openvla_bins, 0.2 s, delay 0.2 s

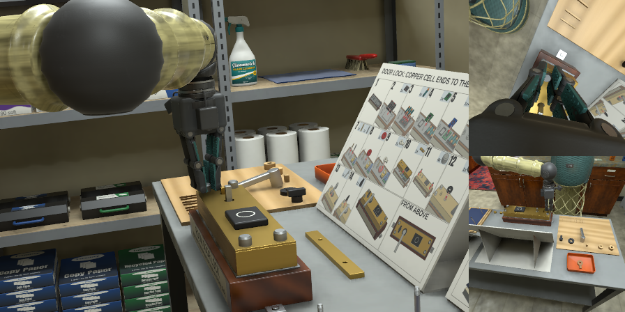R -50 40 1152, 8 97 21, 91 -16 38, 13. Camera 381, -8 -97 -21

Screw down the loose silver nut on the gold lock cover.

128 128 128 135 204 144 0
